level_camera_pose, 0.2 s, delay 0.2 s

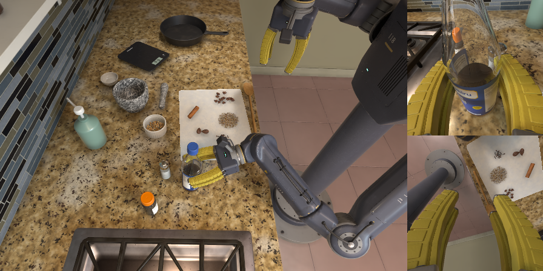R 218 414 553, 0 100 0, -88 0 48, 50. L -24 691 362, -93 27 -23, -24 -1 97, 62. Camera 788, 3 81 59, 100 -4 0
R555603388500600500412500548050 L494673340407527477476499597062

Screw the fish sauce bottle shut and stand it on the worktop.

L494673340406527477476499597093
